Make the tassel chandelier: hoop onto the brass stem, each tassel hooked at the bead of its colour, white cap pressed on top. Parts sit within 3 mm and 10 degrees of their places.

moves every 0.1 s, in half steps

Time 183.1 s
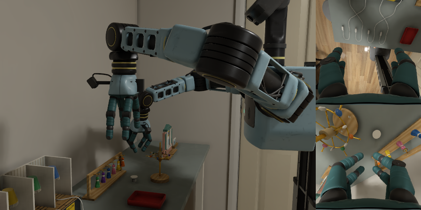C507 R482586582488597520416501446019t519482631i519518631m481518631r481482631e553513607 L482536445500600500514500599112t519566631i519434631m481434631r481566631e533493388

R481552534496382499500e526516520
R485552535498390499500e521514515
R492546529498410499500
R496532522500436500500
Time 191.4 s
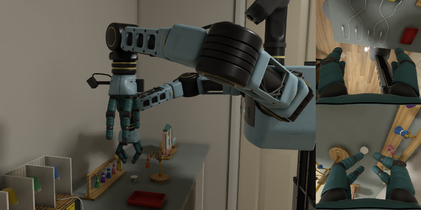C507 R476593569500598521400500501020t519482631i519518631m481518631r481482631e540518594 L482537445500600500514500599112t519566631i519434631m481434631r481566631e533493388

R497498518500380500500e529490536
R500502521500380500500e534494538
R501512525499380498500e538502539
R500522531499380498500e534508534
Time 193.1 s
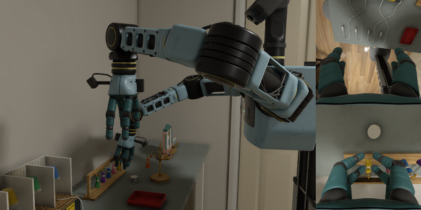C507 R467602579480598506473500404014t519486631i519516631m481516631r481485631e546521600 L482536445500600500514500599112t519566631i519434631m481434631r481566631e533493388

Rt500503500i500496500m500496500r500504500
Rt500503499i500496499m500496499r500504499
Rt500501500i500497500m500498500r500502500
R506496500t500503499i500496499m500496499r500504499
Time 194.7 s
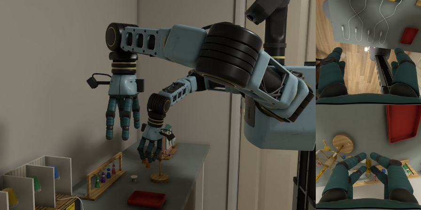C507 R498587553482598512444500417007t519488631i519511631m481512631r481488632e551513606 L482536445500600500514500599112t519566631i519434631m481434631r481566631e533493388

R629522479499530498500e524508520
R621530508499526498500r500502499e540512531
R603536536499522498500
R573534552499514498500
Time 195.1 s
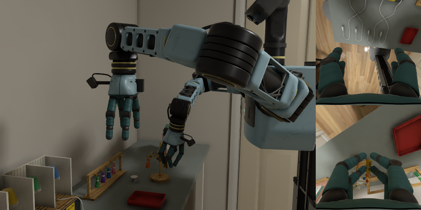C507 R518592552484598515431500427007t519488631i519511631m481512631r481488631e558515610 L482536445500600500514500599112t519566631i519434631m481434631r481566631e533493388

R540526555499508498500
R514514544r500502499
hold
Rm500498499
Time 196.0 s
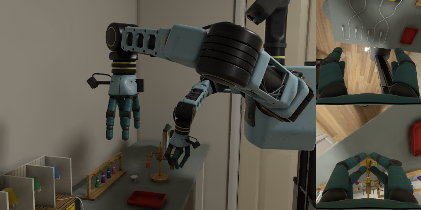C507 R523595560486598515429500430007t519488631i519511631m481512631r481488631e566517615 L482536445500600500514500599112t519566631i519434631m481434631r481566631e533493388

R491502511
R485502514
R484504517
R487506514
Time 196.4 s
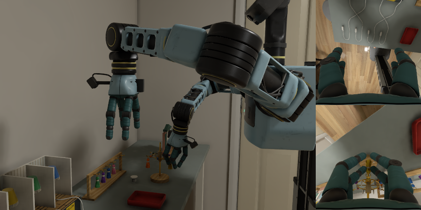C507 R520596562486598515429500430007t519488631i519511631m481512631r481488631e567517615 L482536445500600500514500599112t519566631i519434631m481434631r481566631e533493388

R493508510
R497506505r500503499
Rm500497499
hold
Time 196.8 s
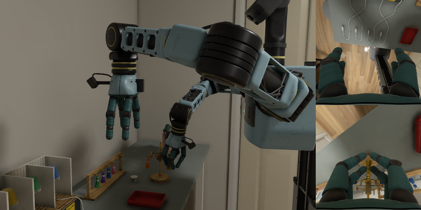C507 R519597564486598515429500430007t519488631i519511631m481512631r481488631e567517615 L482536445500600500514500599112t519566631i519434631m481434631r481566631e533493388

hold
Rt500494500i500507500m500505500r500495500
Rm500506500r500494500
Rm500507500r500493500
Rm500504500r500496500
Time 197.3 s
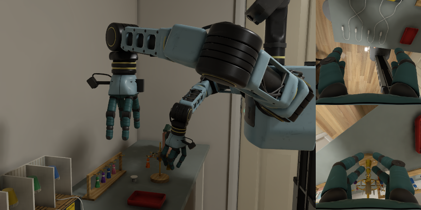C507 R519597564486598515429500430019t519483631i519518631m481517631r481483631e567517615 L482536445500600500514500599112t519566631i519434631m481434631r481566631e533493388

Rt500499500
hold
R509496493
R521492480
R516486454
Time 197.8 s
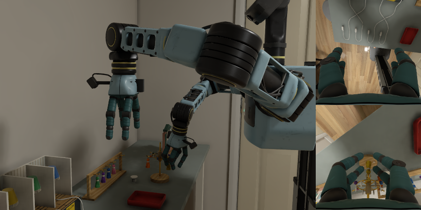C507 R521596562485598515429500430020t519482631i519518631m481518631r481482631e567517615 L482536445500600500514500599112t519566631i519434631m481434631r481566631e533493388

R496482424500498500500e430492463
R456480417500492500500
R414480428500486500500
R382484458500478500500
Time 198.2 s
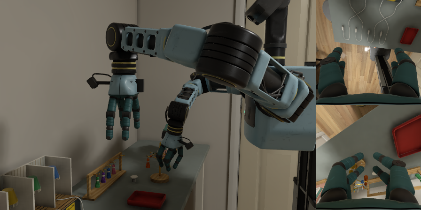C507 R512593549485598515433501426020t519482631i519518631m481518631r481482631e554516608 L482537445500600500514500599112t519566631i519434631m481434631r481566631e533493389

R368488487498472501500
R366496517498466501500
R369508543499462502500e475500476
R374518562499460502500
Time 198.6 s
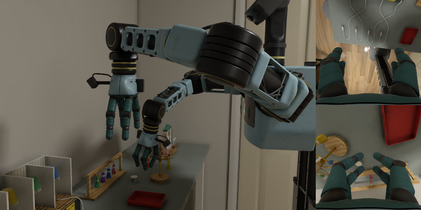C507 R489593551484598511449501414020t519482631i519518631m481518631r481482631e546516601 L482536445500600500514500599112t519566631i519434631m481434631r481566631e533493388

R380526577499456502500
R391532578499458502500
R405532570499466504500
R425532552501476504500
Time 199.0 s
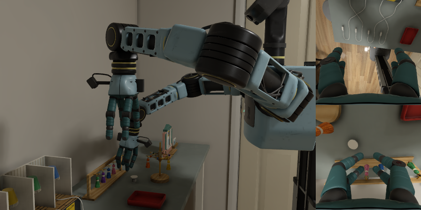C507 R470598563482598506469500405020t519482631i519518631m481518631r481482631e543519598 L482536445500600500514500599112t519566631i519434631m481434631r481566631e533493388

R447526533
R468520519
R484510511
hold
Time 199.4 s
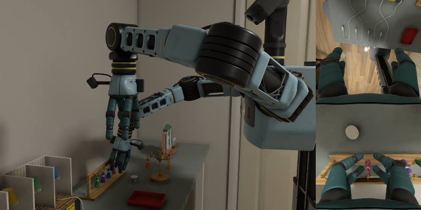C507 R464602566481598506473500404020t519482631i519518631m481518631r481482631e541522594 L482536445500600500514500599112t519566631i519434631m481434631r481566631e533493388

hold
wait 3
R502500501
R503500503
hold
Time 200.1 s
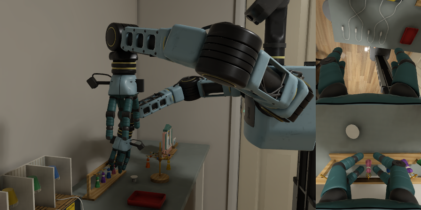C507 R464602567480598506473500404020t519482631i519518631m481518631r481482631e541522594 L482536445500600500514500599112t519566631i519434631m481434631r481566631e533493388

hold
hold
Rt500505500i500494500m500495500r500505500
hold
R504498499t500505500i500494500r500505500
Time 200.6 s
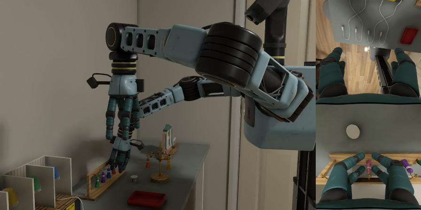C507 R464602567480598506473500404012t519486631i519514631m481515631r481485631e541522594 L482536445500600500514500599112t519566631i519434631m481434631r481566631e533493388

Rt500501499i500498499m500499499r500502499
Rt500505498i500493497m500494498r500507498
Rt500501500i500499500m500498500r500502500
Rt500503500i500495499m500496499r500504499
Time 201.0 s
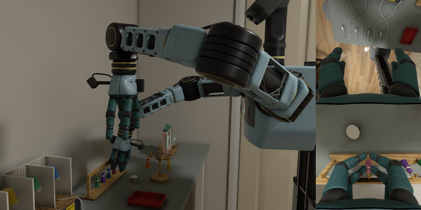C507 R464602567480598506473500404004t519489630i519510630m481512631r481488631e541522594 L482536445500600500514500599112t519566631i519434631m481434631r481566631e533493388

Rt500502499i500495498m500495498r500505498
R504498499t500503499i500494498m500494498
R510494497t500498501i500503501m500499501r500500501
R519488495
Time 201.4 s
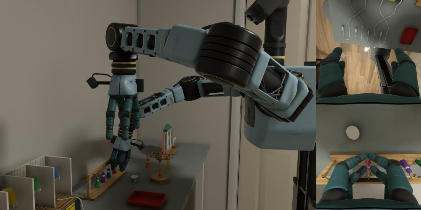C507 R465601566480598506473500404001t519490630i519507630m481512631r481488631e541522594 L482536445500600500514500599112t519566631i519434631m481434631r481566631e533493388

R532484495500494500500e514484519
R546478500500486500500e528478534
R557464519500466500500e548474553
R564450544500446500500e566472567
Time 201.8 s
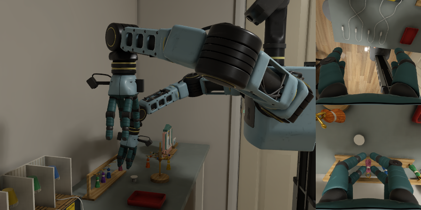C507 R472597568479598504484501401006t519488631i519511631m481512632r481488632e545519600 L482537445500600500514500599112t519566631i519434631m481434631r481566631e533493388

R561440578499424498500
R556438605499408498500
R557450621499400498500r500502499
R562466626498398501500
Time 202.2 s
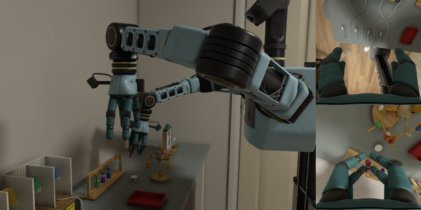C507 R481588582480598494530501405006t519488631i519511631m481512632r481488632e561515612 L482536445500600500514500599112t519566631i519434631m481434631r481566631e533494389

R578490615500404500500m500498499
R592510599500410500500e581506531
R602526577500416500500e580504526
R607534557500422500500r500502499
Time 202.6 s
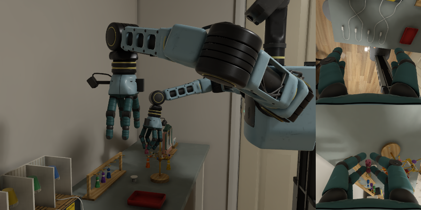C507 R498589601487598483579500439006t519488631i519511631m481512631r481488631e577516619 L482536445500600500514500599112t519566631i519434631m481434631r481566631e533493388

R600536524502428499500
R588532496502438499500
R561522473502454499500
R536514465499472498500
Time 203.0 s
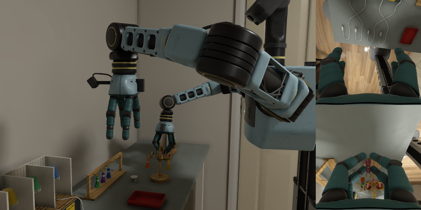C507 R512595601493598480595501469006t519488631i519511631m481512631r481488631e588517621 L482536445500600500514500599112t519566631i519434631m481434631r481566631e533493389

R515506471m500498499
hold
Rr500502499
R501498498500500500500
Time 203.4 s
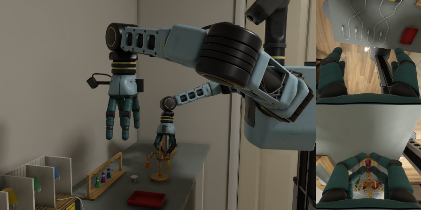C507 R513595598495598480596500473006t519488631i519511631m481512631r481488631e588518621 L482536445500600500514500599112t519566631i519434631m481434631r481566631e533493389

hold
hold
R500498492
R500500484
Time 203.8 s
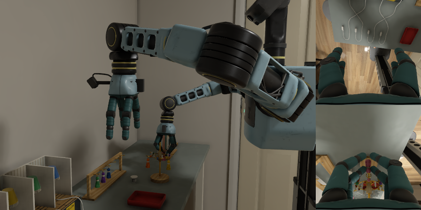C507 R513595598494598480596500473006t519488631i519511631m481512631r481488631e588518621 L482536445500600500514500599112t519566631i519434631m481434631r481566631e533493389

R498500478
R497502476
R497504480m500497499r500503500
R498508484
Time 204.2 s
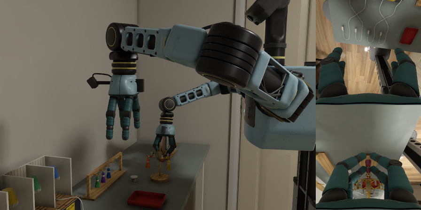C507 R512596594494598480596500473006t519488631i519511631m481512631r481488631e586518621 L482536445500600500514500599112t519566631i519434631m481434631r481566631e533493389

hold
hold
hold
hold
hold
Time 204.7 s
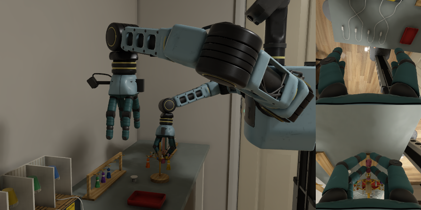C507 R512597593495598480596500473006t519488631i519511631m481512631r481488632e586518620 L482536445500600500514500599112t519566631i519434631m481434631r481566631e533493389

Rr500503498
R499498498
hold
hold
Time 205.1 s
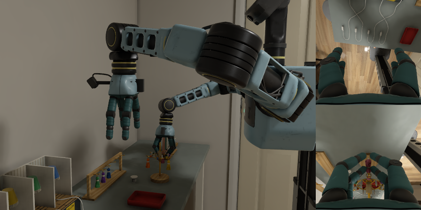C507 R511597593494598480596500473006t519488631i519511631m481512631r481489631e585518620 L482536445500600500514500599112t519566631i519434631m481434631r481566631e533493388

Rr500502499
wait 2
Rt500494500i500507500m500504500r500495499
Rm500506500r500494499
Rm500507500r500493499
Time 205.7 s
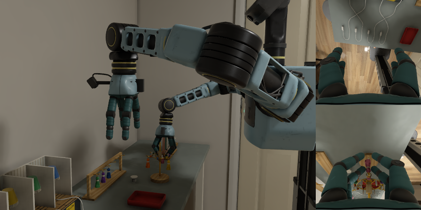C507 R511597593494598480596500473016t519483631i519516631m481515631r481485630e585518620 L482536445500600500514500599112t519566631i519434631m481434631r481566631e533493388

Rm500504500r500496501
hold
hold
R504496507
R508492523
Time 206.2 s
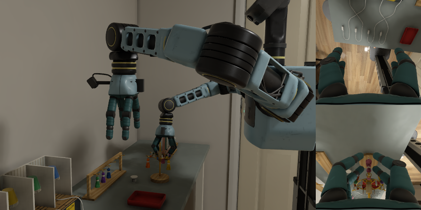C507 R511597594494598480596500473019t519482631i519518631m481518631r481481631e585518620 L482536445500600500514500599112t519566631i519434631m481434631r481566631e533493388

R499484542500506500500
R479476560500516500500
R448468552500532500500
R420464524500546500500
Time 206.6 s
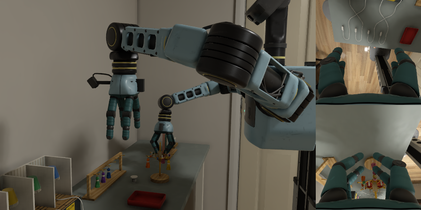C507 R508593602493598480594500465019t519482631i519518631m481518631r481481631e585518620 L482536445500600500514500599112t519566631i519434631m481434631r481566631e533493388

R401464486502558499500e425488485
R395466452502564501500e415486478
R401474426502568501500e413486472
R414484406501574502500
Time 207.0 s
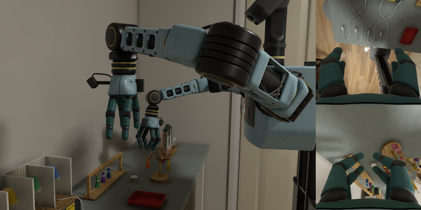C507 R491588597487598484575499434019t519482631i519518631m481518631r481481631e572516617 L482536445500600500514500599112t519566631i519434631m481434631r481566631e533493388

R428498389501578502500
R443512377501582502500
R455524367501584502500e413500449
R464534365500586500500e411502435
